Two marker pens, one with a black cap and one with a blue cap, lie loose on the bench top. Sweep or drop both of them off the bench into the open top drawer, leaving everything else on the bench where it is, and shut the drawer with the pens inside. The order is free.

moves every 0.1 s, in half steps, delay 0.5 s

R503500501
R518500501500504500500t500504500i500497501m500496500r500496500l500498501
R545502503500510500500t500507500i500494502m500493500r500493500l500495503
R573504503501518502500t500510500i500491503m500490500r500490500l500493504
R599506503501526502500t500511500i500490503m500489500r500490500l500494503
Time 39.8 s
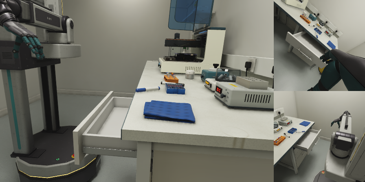C514 R387511434500600500600500493093t515490622i521603619m504605623r487605619l472601598e360462458

R613508504500528500500t500511500i500489502m500489500r500489500l501493503
R615508505500528500500t500511500i500489501m500489500r500489500l501492503
R617508504500530500500t500510500i500489501m500489500r500489500l501491503
R617508504499530498500t500507500i500494500m500494500r500490500l500490503
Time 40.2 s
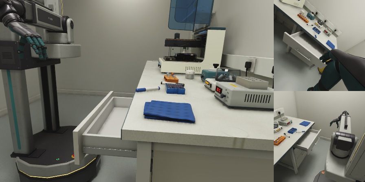C514 R393511435500600500599500488089t515495622i521599620m504600623r488600620l472598600e364462459

R617506504499530498500t500506500i500495500m500495500r500496500l500497501
R617506504500530500500t500505500i500497500m500496500r500497500l500497501
R617508504500530500500t500498500m500497500l500498501
R618508506499530498500t501512498i500490500m500493499
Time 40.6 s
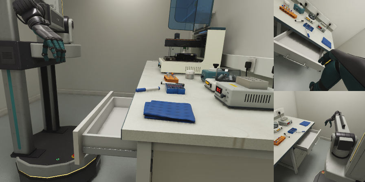C514 R416513435499600501595502468062t515508622i521585623m504586623r488586620l472589604e382463464

R618508506499530498500t500498500i500499500m500499500
R617508509500530500500t500499500
R617508515500532500500t499496500
R616508522500532500500
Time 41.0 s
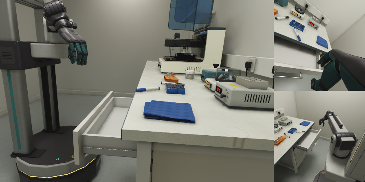C514 R438515435499600502586502450049t515516622i521580623m504580623r488580620l472583606e403464469

R613508530500534500500t500501500
R610508538500534500500
R603508547500536500500
R600508555502536499500
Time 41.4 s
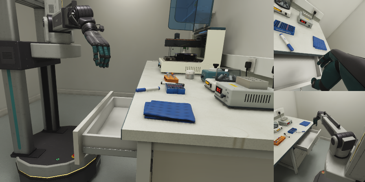C514 R465517437499600503571503430045t515517622i521577623m504577623r488579620l472581607e426466472

R594508566502538499500
R586508574500538500500
R577508584500538500500
R569508590502536499500
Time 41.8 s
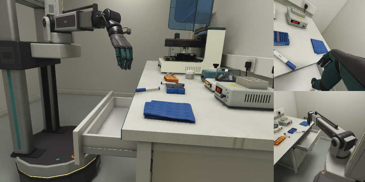C514 R489518444499600504551504414046t515517622i521578623m504578623r488579620l472581607e451467480

R561508596503536501500
R552506602503534501500
R550508602503534501500
R554510601503534501500
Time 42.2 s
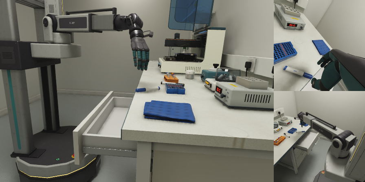C514 R508520458500600504525504403045t515517622i521578623m504578623r488579620l472581607e474469493

R562514593503534501500
R570518587503532501500
R574520575503530501500
R571520559503526501500
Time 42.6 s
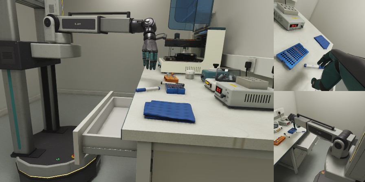C514 R520521476501600505502505400045t515517622i521578623m504578623r488579620l472581607e492470511

R555516537502518499500
R535510520502510499500
R517506508
hold
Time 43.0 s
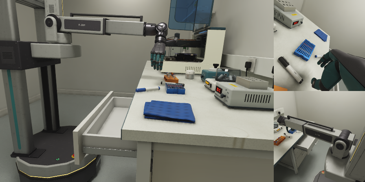C514 R535525499502600506474506403045t515517622i521578623m504578623r488579620l472580607e510472528

hold
R501502497m500499500r500499500
R510512487497502497500t500503500i500496500m500496500r500496500l500496501
R518528477494502496500t500505500i500495500m500495500r500495500l500495501
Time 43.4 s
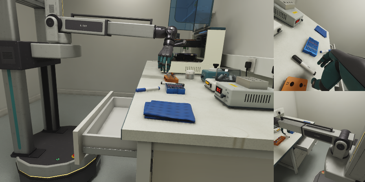C514 R545528506502600506463507407045t515517622i521578623m504578623r488579620l472580607e526475535

R526542469491502495500i500494500m500495500r500494500l500495501
R531550465489502494500t500504500i500494500m500495500r500494500l500495500
R526554469489502494500t500504500i500494500m500495500r500494500l500495500
R517552480494502496500t500504500i500494500m500495500r500494500l500495500
R509542490497502497500t500504500i500494500m500495500r500494500l500493500
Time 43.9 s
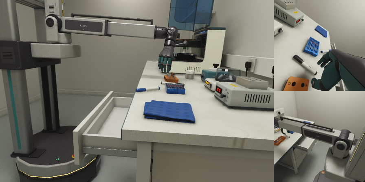C514 R546529506503600505463506407044t515518622i521577623m504577623r488578620l472580607e527476535

R503530497t500504500i500494499m500495500r500494500l500493500
R500516500t500505500i500494499m500495500r500494500l500494500
Rt500505500i500495499m500495500r500494500l501496500
Rt500505500i500498500m500495500r500494500l501496500
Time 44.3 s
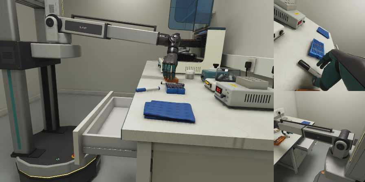C514 R552539499507600498461501408032t515523622i521569623m504570623r488570620l472573608e531487532

Rt500505500i500499500m500495500r500494500l500496500
Rt499500500i500501501m500495500r500493499l500496500
Rt499502499m500499499r500498499l500496500
Rt500511496i500496499m500498498r500498499l500497500
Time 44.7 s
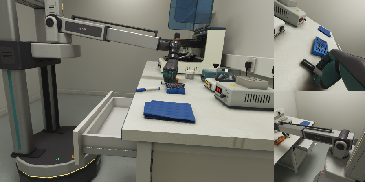C514 R553546498508600497460500408020t515528622i521562622m504564623r488563620l472565608e532493531

Rt501521493i499491498m500497498
Rt502525490i499488496m500494497r500498499l500499500
Rt502522491r501497499
Rt501522491i500486496m501492497l500499500
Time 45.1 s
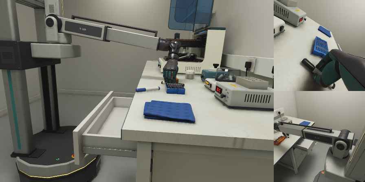C514 R553546498508600497461500408014t516530623i521561622m504559623r487556620l472560608e532493532

Rt501521491
R499496498
R499474498500496500500
R499450498503492501500
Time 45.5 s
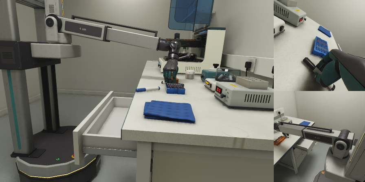C514 R553546498508600497461500408011t516534622i521561622m504559623r487556620l472557608e532493532

R489432494503486501500
R471426488503480501500
R440442476505466502500
R413466465508456503500
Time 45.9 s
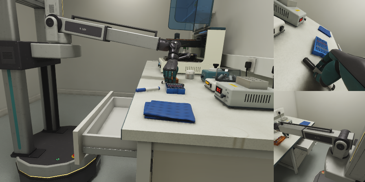C514 R553546498508600497461500408011t516534622i522561622m504558623r488556620l472556607e532493531

R396484460510450502500
R390496458507448501500
R388500457507448501500
R390500456508448503500
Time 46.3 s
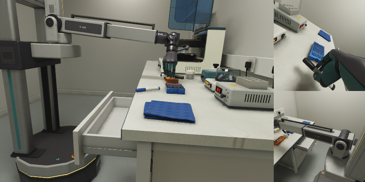C514 R550533496508600499470501405011t516534622i522560622m504558623r488556620l472556607e526481530

R390500456508446503500
R390502456508446503500
R390508458509448505500
R396518460509448505500
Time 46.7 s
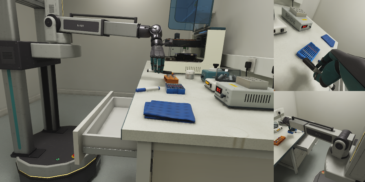C514 R529528489505600507505507400011t516534622i522560622m504558623r488556620l472556607e497475521

R411544464508450503500
R426572471508454503500
R455594480506464504500
R479604492503474503500
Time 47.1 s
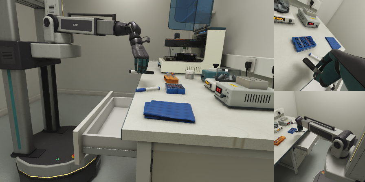C514 R505528480499599514543513411011t516534622i522560622m504558623r488556620l472556607e468474508

R495604498503482501500
R499600498500490500500
R502594499500496500500
R501588502
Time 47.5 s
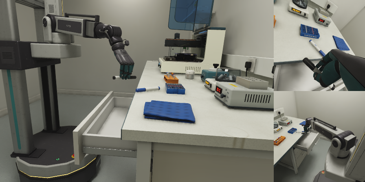C514 R484537473491598518572519433011t516534622i522560622m504558623r488556620l472556607e447480496

R501584502
R501580502
R503562501
R502542499
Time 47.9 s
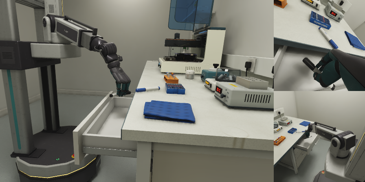C514 R481560471488597519581521445011t516534622i522560622m504558623r488556620l472556607e445498491

R502520499
hold
hold
hold
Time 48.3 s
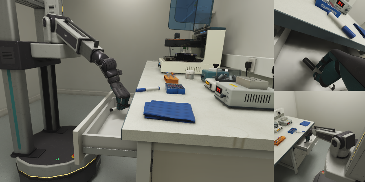C514 R481578472488597519581521445011t516534622i522560622m504558623r488556620l472556607e446514490

hold
R500496500t500516494i499490497m500494498r500498499
R500494500t500506498i500497499m500498499r500499500
R500488500t500499500i500501500m500501500r500501500
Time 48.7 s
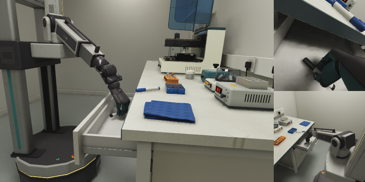C514 R481584472488597519581521445011t516534622i522560622m504558623r488556620l472556607e446519490

R503478501l500501500
R503456501m500501500r500501500l500502500
R502432499t500500499i500501501m500501500r500501500
R500412500t500498500i500503501m500503500r500503500l500504500
R500400500498502501500t500494500i500506501m500507500r500507500l500508500
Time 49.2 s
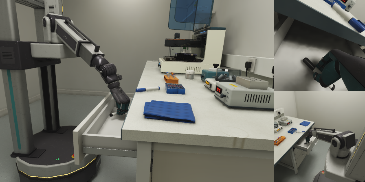C514 R481583472488597519581521445011t516533622i522561622m504559623r488556620l472556607e446518490

R502396499t499492500i500508500m500510500r500509500l500510500
R504396498500502500500t499490500i499511500m500511500r500511500l500514500
R506396498497506499500t499490500i499511500m500511500r500514500l500513499
R510398498495512498500i499507500m500508500r500512500l501510499
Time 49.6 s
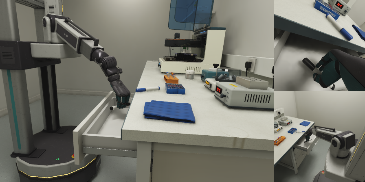C514 R481571472488597519581520445015t516531622i522563623m504561623r488557620l472558608e446510490

R528410490490520498500t500496500l500507499
R550428481487526495500
R570452475484530494500l500502500
R577474471484532494500
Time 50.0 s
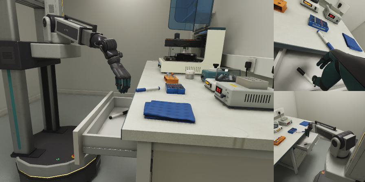C514 R481552472488598518580520444032t516524622i522571623m504570623r488567620l472568608e445492492

R577490471484530494500
R571498474486526493500
R552500480489520496500
R532502488493512499500
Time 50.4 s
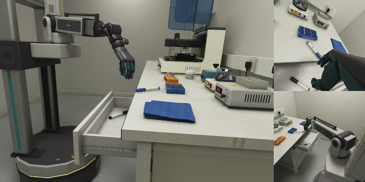C514 R487532469493599513572514432046t515517622i521578623m504578623r488578620l472580607e449477495

R515502496
hold
R500500500499500498500
hold
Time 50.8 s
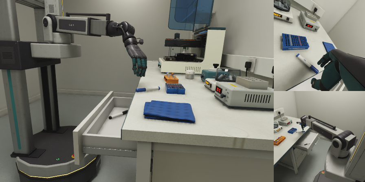C514 R504529462499600502554502416046t515517622i521578623m504578623r488578620l472580607e464476497

hold
R519522498t500502500i500495500m500497500r500498500l500498500
R537546495t500505500i500491500m500494500r500494500l500495501
R541562495t500505500i500491500l500496501
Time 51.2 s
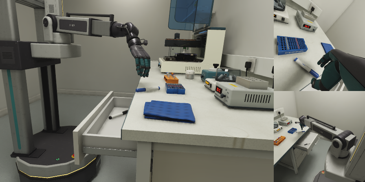C514 R507529461500600500551500414046t515517622i521578623m504578623r488578620l472580607e469477497

R535564496t500505500i500491500m500494500r500494499l500497501
R521556498t500504500i500492499m500494499r500494499l500496500
R509542501t500504500i500492499m500494500r500494500l500495500
R503522501t500504500i500494499m500494500l500495500
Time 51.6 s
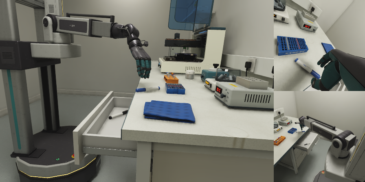C514 R509532461500600500551500414043t515517622i521575623m504577623r488578620l472579607e470478497

Rt500505500m500495500r500496500l500493500
Rt500505500i500498500m500494500r500495500l500493500
Rt500505500i500497500m500495500r500495500l500494500
Rt500505500i500497499m500495500r500495500l500496500
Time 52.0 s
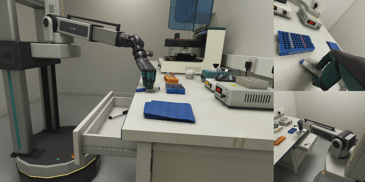C514 R515544460500600500551500414028t515523622i521564623m504569623r488570619l472573608e477489495

Rt500505500i500496499m500495500r500495500l500496500
Rt500502499i500501500m500499499r500494500l500496500
Rt500510497i500497500m500498499r500494500l500494500
Rt501519493i500492498m500496498r500496499l500495500
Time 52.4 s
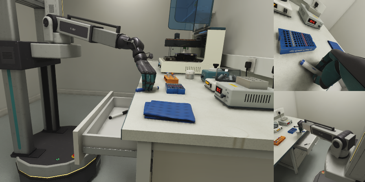C514 R515546460500600500551500414017t515528622i521559622m504562623r488564619l472565608e477492495

Rt502524490i500487496m500494497r500497499
Rt501522491r500496499
Rt501523491i499486495m500493497r500497499l501498500
R502496499r501496499
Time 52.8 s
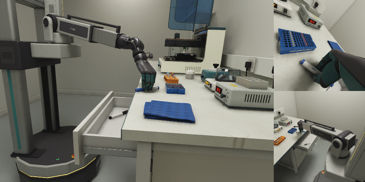C514 R515546460500600500551500414014t516530623i521559622m504559623r488558620l472560608e477492495

R502476499501498502500
R499452498l500499500
R489432494503494501500
R476426484503490503500
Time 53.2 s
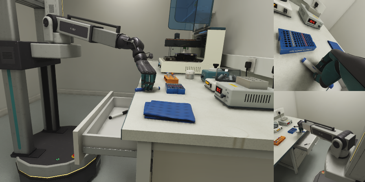C514 R515546460500600500551500414011t516532622i522558622m504558622r487557620l472556607e477492495

R453442466507484506500
R431466451508478509500
R418486446508476509500
R415498443508474509500
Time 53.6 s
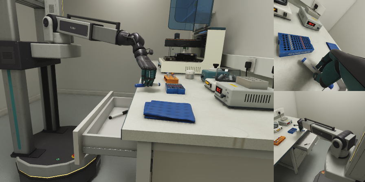C514 R515541460499600500552500414010t516532622i521558622m504558622r488556620l473555607e477487495

R415512443510474509500
R421528447510474509500
R433552455508478508500
R450574465506482508500
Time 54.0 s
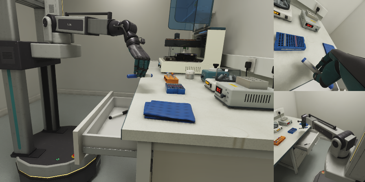C514 R503528452494600505563507423010t516532622i521558622m504558622r488556620l472554607e468476486

R472592480505486507500t500523490m501494498r500496498
R488600492502490504500
R497600497501496502500
R500596500501498502500
